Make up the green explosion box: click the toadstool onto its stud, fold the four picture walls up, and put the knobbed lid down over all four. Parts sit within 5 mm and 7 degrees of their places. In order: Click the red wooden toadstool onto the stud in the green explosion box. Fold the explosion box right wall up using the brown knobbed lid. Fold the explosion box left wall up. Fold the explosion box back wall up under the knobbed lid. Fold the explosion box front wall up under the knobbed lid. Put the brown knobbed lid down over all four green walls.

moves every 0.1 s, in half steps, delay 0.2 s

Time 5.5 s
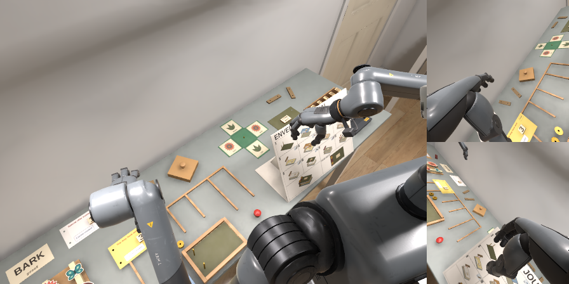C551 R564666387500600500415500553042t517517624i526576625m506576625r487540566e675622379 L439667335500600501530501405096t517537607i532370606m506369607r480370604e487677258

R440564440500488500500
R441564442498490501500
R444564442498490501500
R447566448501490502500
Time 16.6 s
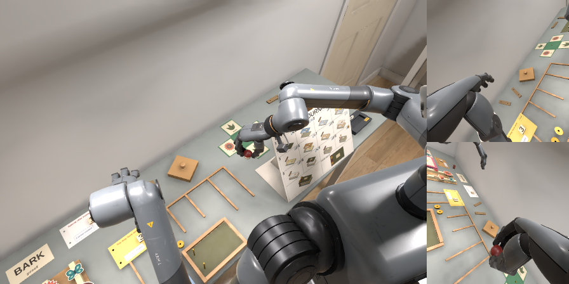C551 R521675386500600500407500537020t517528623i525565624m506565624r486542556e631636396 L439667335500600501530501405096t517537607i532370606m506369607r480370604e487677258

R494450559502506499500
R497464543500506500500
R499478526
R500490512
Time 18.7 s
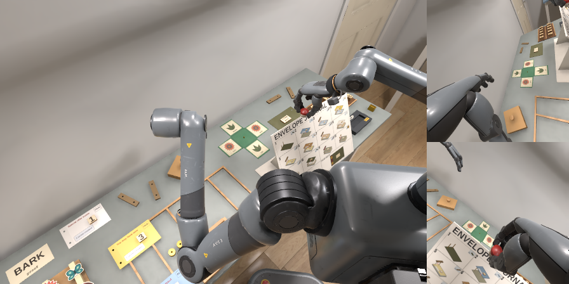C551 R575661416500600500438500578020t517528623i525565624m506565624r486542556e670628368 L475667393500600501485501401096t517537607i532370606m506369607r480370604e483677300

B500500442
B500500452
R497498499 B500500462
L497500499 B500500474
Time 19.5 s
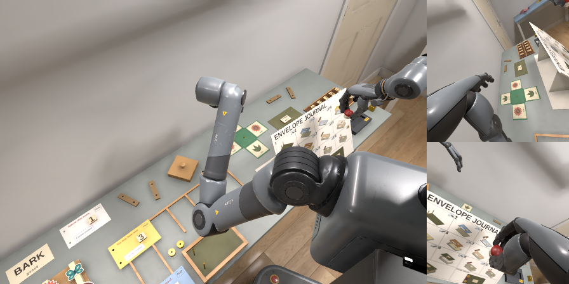C551 R608661414500600500460500592020t517528623i525565624m506565624r486542556e689628339 L505667416500600501460501408096t517537607i532370606m506369607r480370604e491677327

B541500500
B551500500
B558500500
B559500500
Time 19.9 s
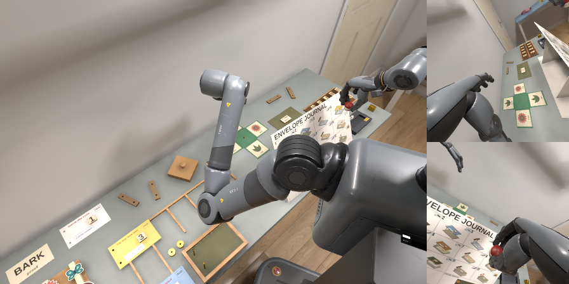C551 R612660425500600500459500591020t517528623i525565624m506565624r486542556e693628350 L510667428501600501461501408096t517537607i532370606m506369607r480370604e495677337

B557500500
R497498495 B551500500
B542500500
L498498497 B530500500
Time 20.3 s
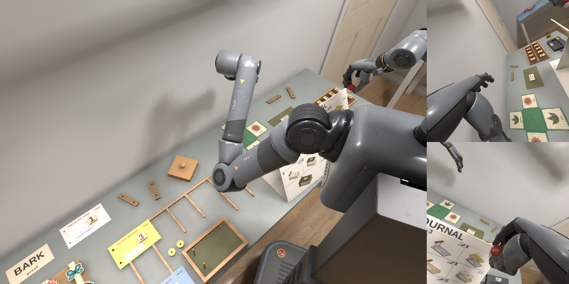C551 R623661450500600500459500591020t517528623i525565624m506565624r486542556e703628373 L520667452500600501461501408096t517537607i532370606m506369607r480370604e505677360

B516500500
B504500502
B499500508
B499500517
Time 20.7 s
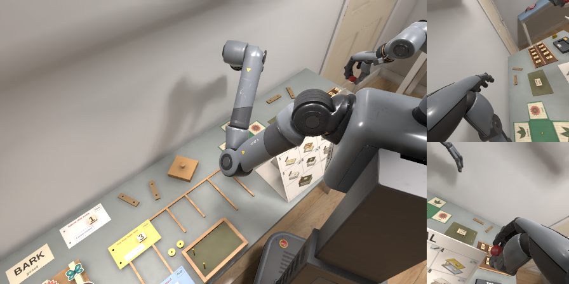C551 R628661461500600499459500591020t517528623i525565624m506565624r486542556e708628385 L525667463500600500460500408096t517537607i532370606m506369607r480370604e510677373

B499500527
R500504507 L500504504 B500500534
B501500541
B501500548
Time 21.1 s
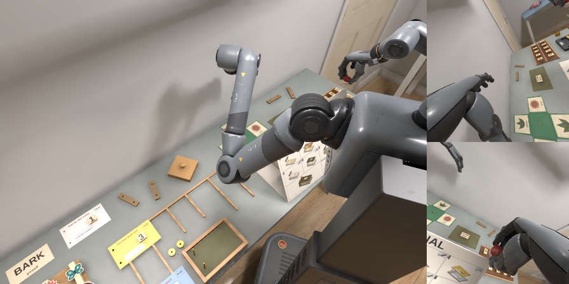C551 R620661460500600500454500589020t517528623i525565624m506565624r486542556e706628390 L517667457500600501466501406096t517537607i532370606m506369607r480370604e508677368

L498498497 B500500555
R498498497 L498498497 B499500562
B500500566
L499500498 B500500572
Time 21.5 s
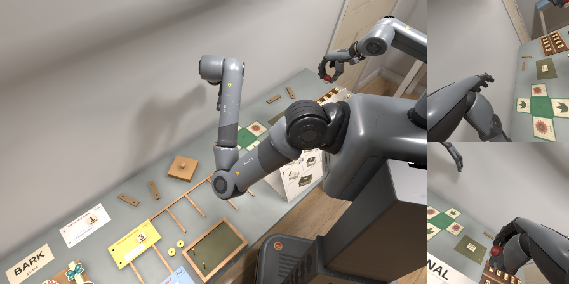C551 R601661462500600500441500581020t517528623i525565624m506565624r486542556e697628404 L499667443500600501480501402096t517537607i532370606m506369607r480370604e505677355

R498500501 B500500575
B500500579
B500500581
L499500498 B500500582
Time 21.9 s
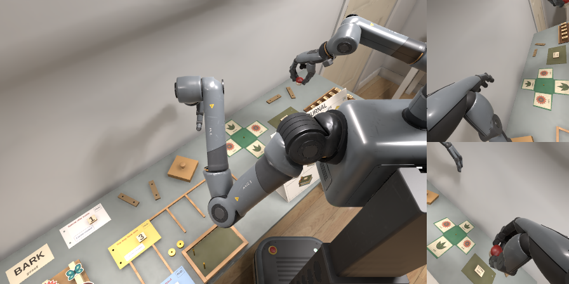C551 R572661459500600500425500566020t517528623i525565624m506565624r486542556e680628423 L478667419500600501502501400096t517537607i532370606m506369607r480370604e502677334

B500500584
B500500583
B500500582
B500500581
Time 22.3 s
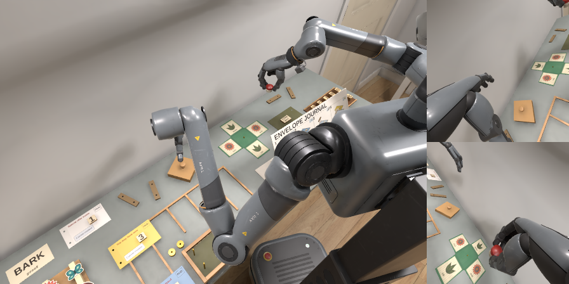C551 R542661448500600500411500546020t517528623i525565624m506565624r486542556e655628440 L461667386500600501527501404096t517537607i532370606m506369607r480370604e505677310

B500500579
B500500575
B500500570
B500500564
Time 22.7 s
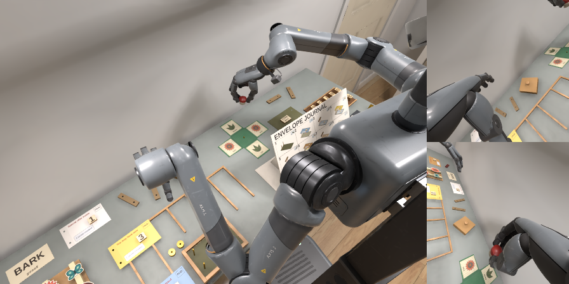C551 R516661431500600500403500523020t517528623i525565624m506565624r486542556e628628450 L452667351500600501549501413096t517537607i532370606m506369607r480370604e513677288

B500500559
B500500552
L501498502 B500500546
B500500538
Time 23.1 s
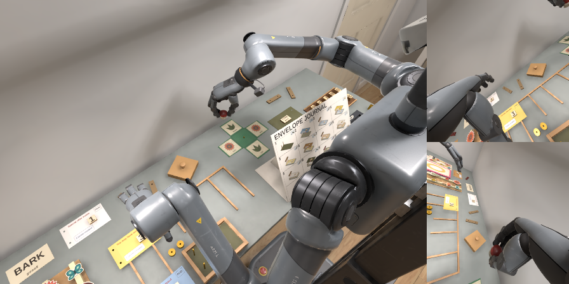C551 R500661414500600500400500504020t517528623i525565624m506565624r486542556e604628453 L452667323500600501564501424096t517537607i532370606m506369607r480370604e524677272

R501500502 B500500530
R502500503 L501500502 B500500522
B500500514
L500500504 B500500506
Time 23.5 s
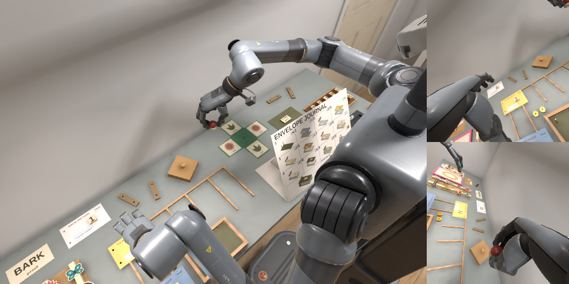C551 R491661402500600500400500493020t517528623i525565624m506565624r486542556e590628453 L454667307499600501572501431096t517537607i532370606m506369607r480370604e532677263

hold
R501500502
hold
hold
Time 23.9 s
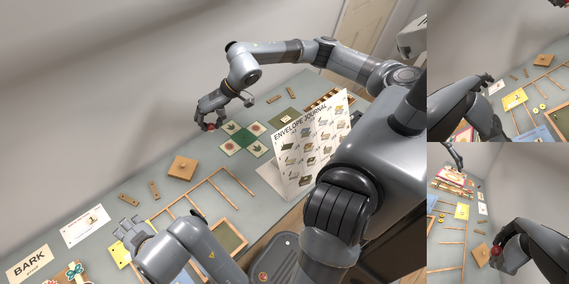C551 R490661401500600500400500491020t517528623i525565624m506565624r486542556e587628453 L454667305499600501574501432096t517537607i532370606m506369607r480370604e534677262

hold
Re498486501
Re501460506
R500500500e501440506
Re503430505 Le503496498
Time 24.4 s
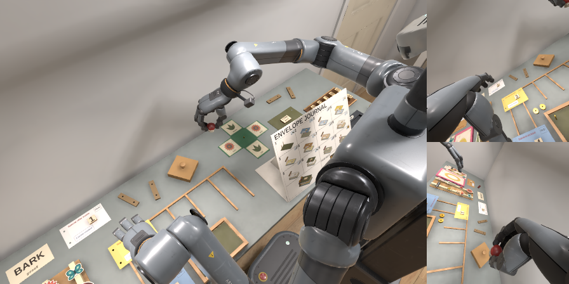C551 R491661401500600500400500491020t517528623i525565624m506565624r486542556e587627453 L454667305499600501574501432096t517537607i532370606m506369607r480370604e534677262

R502500499e504432502
Re501436497
Re502444496
hold
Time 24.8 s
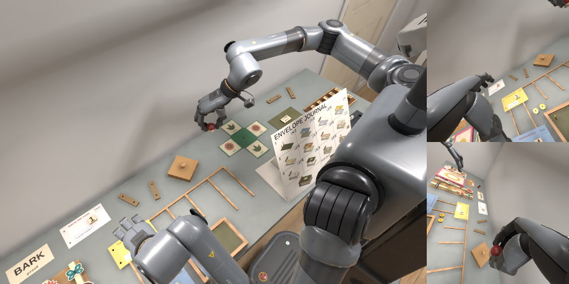C551 R491661401500600500400500492020t517528623i525565624m506565624r486542556e588613454 L454667305499600501574501432096t517537607i532370606m506369607r480370604e534676261

hold
hold
R507508512500502500500
R512518525500506500500
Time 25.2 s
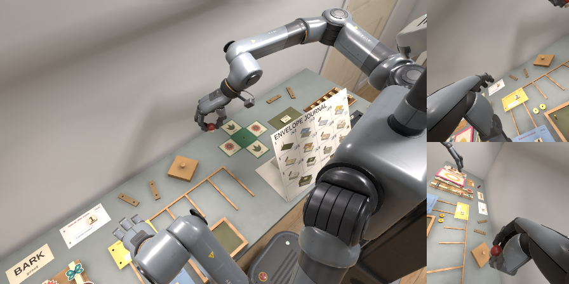C551 R490661401500600500400500492020t517528623i525565624m506565624r486542556e588606453 L454667305499600501574501432096t517537607i532370606m506369607r480370604e534676261

R523534544500512500500
R533548562500516500500
R540556574500518500500
R542558577500518500500
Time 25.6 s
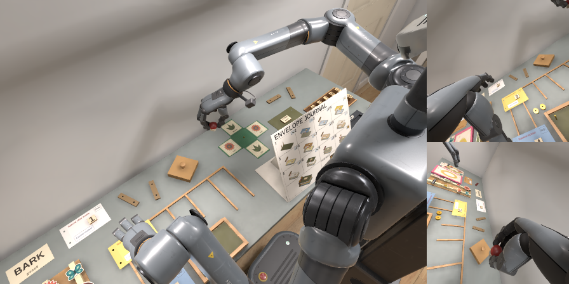C551 R493665406500600500400500496020t517528623i525565624m506565624r486542556e592607455 L454667305499600501574501432096t517537607i532370606m506369607r480370604e534676261

R542558577500520500500
R541558576499520498500
R541558576499520498500
R541560576502520499500
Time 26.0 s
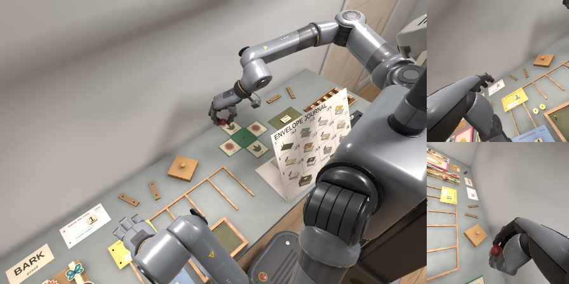C551 R502677422499600500401499510020t517528623i525565624m506565624r486542556e604611460 L454667305499600501574501432096t517537607i532370606m506369607r480370604e534677261

R542564568503518501500e540510505
R544572560500518500500
R545578550500516500500
R546584543500516500500
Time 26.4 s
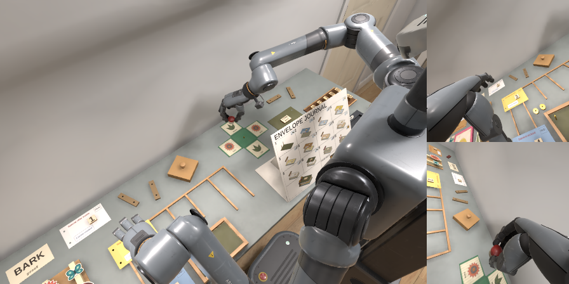C551 R511691438500600500403500525020t517528623i525565624m506565624r486542556e614614461 L454667305499600501574501432096t517537607i532370606m506369607r480370604e534677261

R546584540500516500500
R544584537500514500500
R539578531500512500500
R530572524500508500500
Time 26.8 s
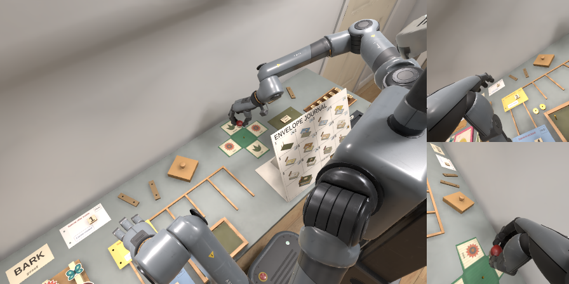C551 R521708448500600500407500536020t517528623i525565624m506565624r486542556e621620462 L454667305499600501574501432096t517537607i532370606m506369607r480370604e533677261

R519560517502504499500
R510550510502502499500
R505534504
R504520502
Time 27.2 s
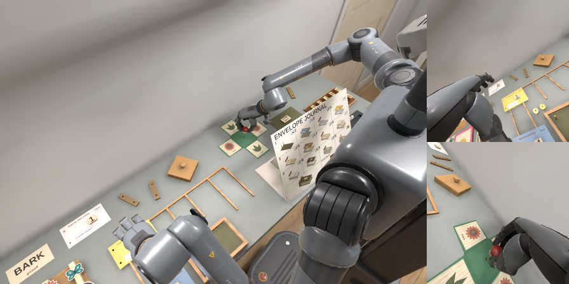C551 R528724454500600500409500542020t517528623i525565624m506565624r486542556e623627461 L454667305499600501574501432096t517537607i532370606m506369607r480370604e533677261

R501508502
R501504502
hold
hold
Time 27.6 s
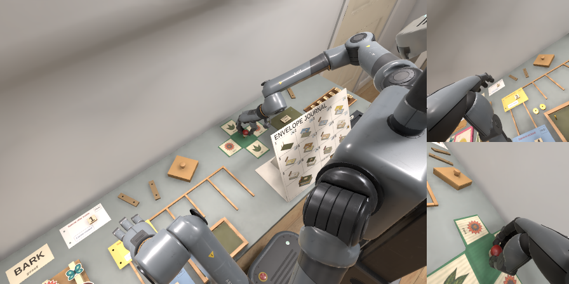C551 R529729454500600500409500542020t517528623i525565624m506565624r486542556e622630461 L454667305499600501574501432096t517537607i532370606m506369607r480370604e533677261

hold
L499500503
L498500513503502501500
L496502533507508500500
L493504557511512498500e484500509
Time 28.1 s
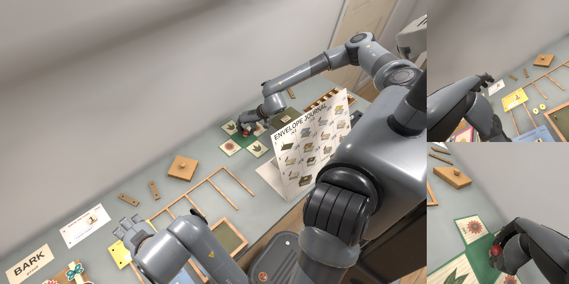C551 R529729455500600500409500542020t517528623i525565624m506565624r486542556e622630461 L454667305499600501573501432096t517537607i532370606m506369607r480370604e533677261

R500500500 L491504581517516497500e476498511
L493502601521520497500e472500516
L499502623526524497500e466502522
L509500640529528495500e461500525
